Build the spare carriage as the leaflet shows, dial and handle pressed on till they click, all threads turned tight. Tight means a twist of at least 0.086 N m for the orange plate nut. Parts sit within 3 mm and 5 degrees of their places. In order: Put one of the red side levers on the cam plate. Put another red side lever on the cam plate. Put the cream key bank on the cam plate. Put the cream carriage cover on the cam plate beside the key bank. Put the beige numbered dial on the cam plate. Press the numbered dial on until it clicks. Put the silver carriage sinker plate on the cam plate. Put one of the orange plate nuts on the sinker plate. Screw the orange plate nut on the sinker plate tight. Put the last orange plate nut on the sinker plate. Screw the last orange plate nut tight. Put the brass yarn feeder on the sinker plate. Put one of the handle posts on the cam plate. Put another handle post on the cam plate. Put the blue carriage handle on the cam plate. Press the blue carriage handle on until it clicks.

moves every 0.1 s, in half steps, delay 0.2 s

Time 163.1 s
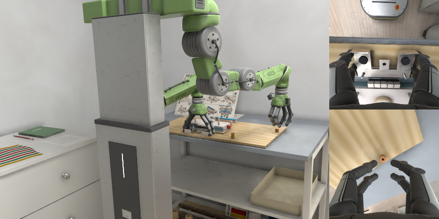C512 R641606635500600500590500543029t518478646i518523646m482523646r482477647e581543587 L540616647500600501417500556126t518578644i518424645m482424646r482578645e471567614

hold
L497500499t500493503i500512504m500515505r500484505
Lt500501500i500500501m500500501r500500501
Li500499500m500499500r500501499
Lt500501500i500499500m500499500r500501499
Lt500501499i500499499m500499499r500501498
Lt500502498i500498499m500498498r500502498
Lt500505496i500493496m500494496r500507495
Lt500503498i500495497m500496497r500507496
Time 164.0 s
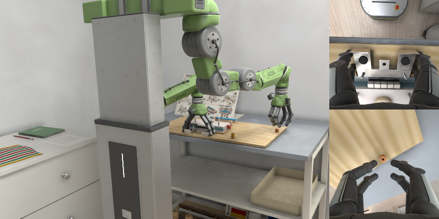C512 R641606635500600500590500543029t518478646i518523646m482523646r482477647e581543587 L540616647501600501417500556126t518579643i518422644m482422645r482579643e471567614

Lt500501500i500497499m500497499r500504498
Lr500500501
Li500501500m500501500r500497502
Li500501501r500496503
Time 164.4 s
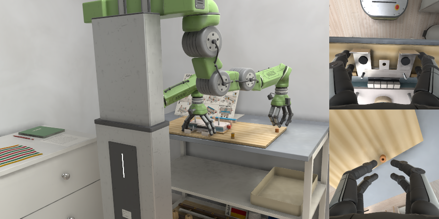C512 R641606635500600500590500543029t518478646i518523646m482523646r482477647e581543587 L540616647501600501417500556126t518582642i518418642m482418642r482584640e471567614

Li500501500m500501500r500497502
hold
hold
R497498499503504501500 L497490499500498500500
R497496502506508503500 L496480500500496500500t500498501i500503501m500501501r500498501
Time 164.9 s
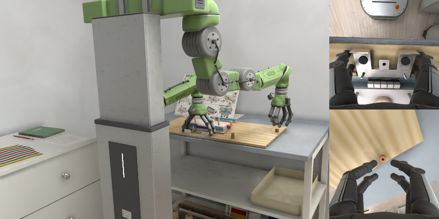C512 R641606635500600500590500543029t518478646i518523646m482523646r482477647e581543587 L540616647501600501417500556126t518582642i518419643m482419642r482581642e471567614

R497492504512516505500 L490470503500488500500t500492504i500508504m500507504r500493504
R497490504515524506500 L483462507500480500500t500488504i500511504m500511504r500489504
R497490504519528505500 L477460513500472500500m500512503r500489503
R496490505521528504500 L472466516500466500500t500493501i500510501m500510501r500490501
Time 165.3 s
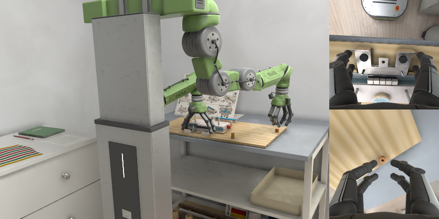C512 R641606636498600506594500535029t518478646i518523646m482523646r482477647e581542585 L539611648501600501414500551126t518577645i518423644m482422644r482577644e470565614

R494490506521530504500 L469476515500464500500i500512500m500511500r500489500
R496490505521530504500 L468486516500464500500t500498500i500512500m500512500r500488500
R495490507522530502500 L469492517500462500500t500495500i500512500m500513500r500488500
R495490507522530499500 L470498517500462500500t500490500i500512500m500513500r500488500
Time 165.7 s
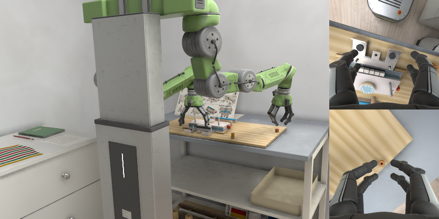C512 R640604638497597523599500510029t518478646i518523646m482523646r482477647e578544579 L532605651501600501403500525112t518568647i518439647m482439646r482561647e467561613

R495490507522530499500 L469500515500464500500t500490500i500512500m500513500r500488500
R494490506522530499500 L469500515500464500500t500490500i500512500m500513500r500488500
R494490506521530497500 L470498517500462500500t500491500i500512500m500513500r500488500
R494494506520528496500 L470498517500462500500t500491500i500512500m500512500r500488500
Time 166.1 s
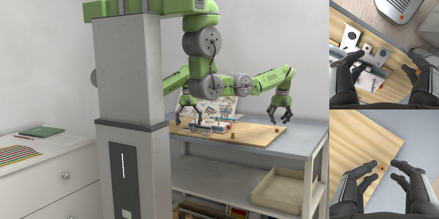C512 R640602640504593537600500491029t518478646i518523646m482523646r482477647e572548574 L527604655501600501400501501090t518558647i518451646m482452646r482549646e464560612

R496498505519524497500 L469500515500464500500t500491500i500512500m500512500r500488500
R496504505514520497500 L469500515500464500500t500490500i500512500m500512500r500488500
R497510502510514497500 L470498517500462500500t500490500i500512500m500512500r500488500
R497510502 L470500517500464500500t500490500i500511500m500510500r500489500
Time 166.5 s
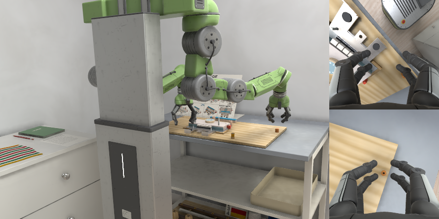C512 R639601642514587548596500471029t518478646i518523646m482523646r482477647e565553569 L521604658500600501404501472066t518547647i518465647m482466646r482535647e461558611

R497506499502502499500 L470500517500464500500t500488500i500505500m500505500r500495500
L469500515500462500500t500488500i500504500m500503500r500496500
L469498515500462500500t500488500i500502500r500498500
L469498515500464500500t500496499i500509498m500508498r500491498
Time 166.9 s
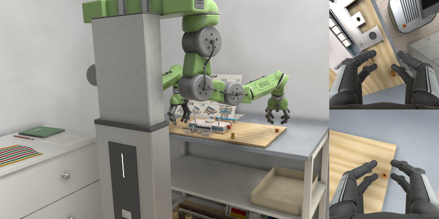C512 R639603642518585550594500466029t518478646i518523646m482523646r482477647e564554568 L515604662500600500415501447042t518534647i518475647m482476646r482525647e459557610

L469500515500464500500t500484495i500527490m500526490r500473490
L470502517500462500500t500497500i500499500m500499500r500500501
L470502517500462500500t500487496i500512495m500512495r500488495
L469502515500464500500t500505503i500485505m500486505r500515505
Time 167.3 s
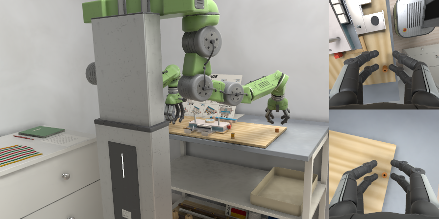C512 R639603642518585550594500466029t518478646i518523646m482523646r482477647e564554568 L508605666501600500436500423009t518518644i518492642m482492642r482508642e457556609

L469502515500464500500
L469504515501462502500t500507503m500488504
L471504514501464502500
L472504516500464500500
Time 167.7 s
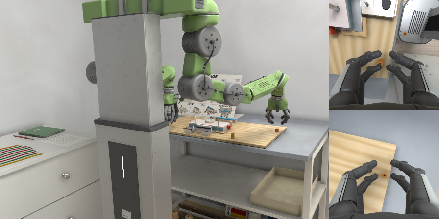C512 R639603642518585550594500466029t518478646i518523646m482523646r482477647e564554568 L501605670500600500460500408027t518522647i518479646m482480646r482521647e456555608

L472504516500464500500
L473502513502468499500
L480502509502476499500
L487502505500484500500
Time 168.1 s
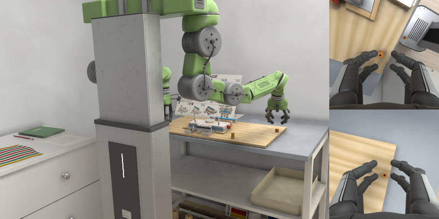C512 R639603642518585550594500466029t518478646i518523646m482523646r482477647e564554568 L496606673500600500482500402029t518523647i518478647m482478646r482522647e456554608

L492500502
hold
hold
hold
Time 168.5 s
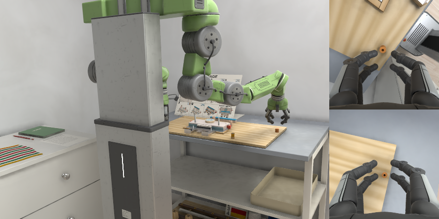C512 R639603642518585550594500466029t518478646i518523646m482523646r482477647e564554568 L494607674501600500492500400029t518523647i518478647m482478646r482522647e456554608

R500510500
R500522500
R500532500
R499534498
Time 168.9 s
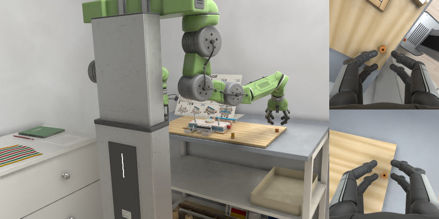C512 R639606642518585550594500467029t518478646i518523646m482523646r482477647e564555569 L494607674500600500492500400029t518523647i518478647m482478646r482522647e456554608

R497528499
R497518499
hold
hold
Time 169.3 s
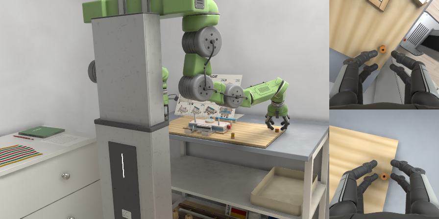C512 R639612642518585550594500467029t518478646i518523646m482523646r482477647e564557569 L494607674500600500492500400029t518523647i518478647m482478646r482522647e456554608

R499498498
Rt500505500i500495500m500495500r500506500
hold
Rt500505500
Rt500505500i500495500m500495500r500505500
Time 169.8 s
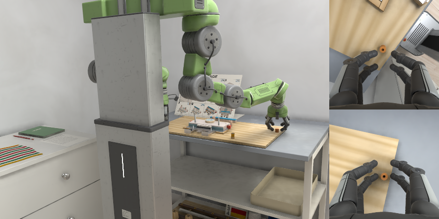C512 R639612642518585550594500466021t518482646i518519646m482519646r482481647e564557569 L494607674500600500492500400029t518523647i518478647m482478646r482522647e456554608

Rt500501500i500499500m500499500r500502499
Rt500511496i500484494m500484494r500517493
Rt500501500i500498500m500498500r500502500
Rt500508497i500488496m500487495r500513495
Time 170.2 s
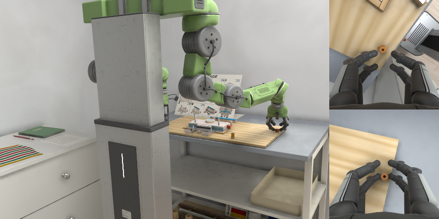C512 R639612642518585550594500466007t518488645i518511644m482515646r482486646e564557569 L494607674500600500492500400029t518523647i518478647m482478646r482522647e456554608

Rt500514493i500480490m500473487r500527487
Rt500497501i500505502m500499500r500500501
Rt500493503m500499501r500499501
Ri500510504
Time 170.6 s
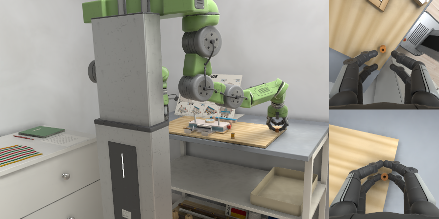C512 R639612642518585550594500466000t518491644i518507644m482515646r482485647e564557569 L494607674500600500492500400029t518523647i518478647m482478646r482522647e456554608

hold
Rm500498500
R497496499m500498500
R497488499r500502499
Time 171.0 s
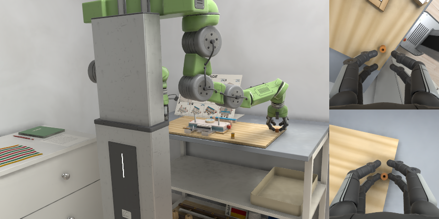C512 R639612642518585550594500466012t518486646i518514646m482516647r482484647e564557569 L494607674500600500492500400029t518523647i518478647m482478646r482522647e456554608

R489476504500496500500m500497499
R473464513500490500500
R453454522500484500500
R431448532500476500500r500503499
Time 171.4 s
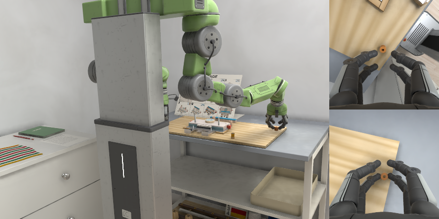C512 R637608644516585550595500470013t518486646i518514646m482515647r482484647e563556569 L494607674500600500492500400029t518523647i518478647m482478646r482522647e456554608

R417448537500470500500m500497499
R411450538500466500500
R406460529500464500500r500504498
R401472516501464502500e474500494
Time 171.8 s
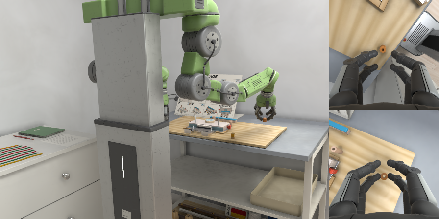C512 R618596652505585553600499493013t518486646i518514646m482515647r482484647e558553569 L494607674500600500492500400029t518523647i518478647m482478646r482522647e456554608

R396484503499462503500m500497498
R392492496499460503500r500504499
R390498492501460502500m500496498
R388500489501460502500
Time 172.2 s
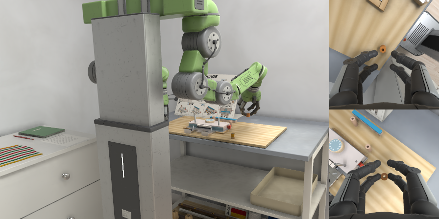C512 R595593653490585552598499520013t518486646i518514646m482515646r482485646e551553566 L494607674500600500492500400029t518523647i518478647m482478646r482522647e456554608

R388500489499460503500
R389500490499460503500m500496499
R392504491501460502500r500505499
R397508491501462502500
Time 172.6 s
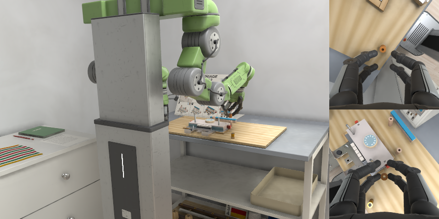C512 R574593651477585547590499544013t518486646i518514646m482515646r482485647e544553560 L494607674500600500492500400029t518523647i518478647m482478646r482522647e456554608

R413520491498468501500
R439538493498478501500
R465546494501488502500m500495499
R485540497r500505498
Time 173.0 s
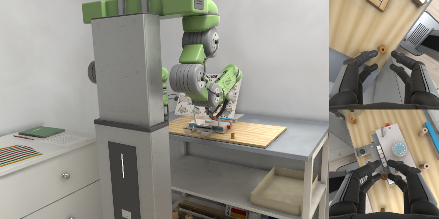C512 R556597650467585541578499563013t518486646i518514646m482515647r482485647e540554557 L494607674500600500492500400029t518523647i518478647m482478646r482522647e456554608

R496524497
R499510498
Re505546509
Rm500494498e505546509
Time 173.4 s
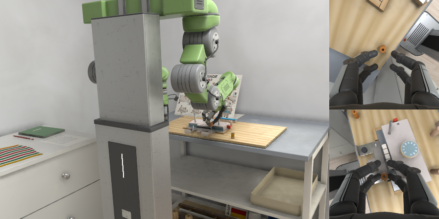C512 R554603650466585541576500565013t518486646i518514646m482515647r482485647e539556556 L494607674500600500492500400029t518523647i518478647m482478646r482522647e456554608

Re505546509
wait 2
R500500500
R500502500499498498500m500494498
R499504498
R499506498
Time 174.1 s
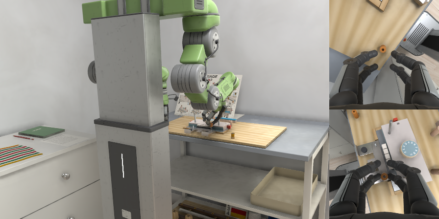C512 R554604650466585540576500565013t518486646i518514646m482515647r482485647e540556557 L494607674500600500492500400029t518523647i518478647m482478646r482522647e456554608

R499508498
R499506498m500493498r500506498
R499506498
R499506498
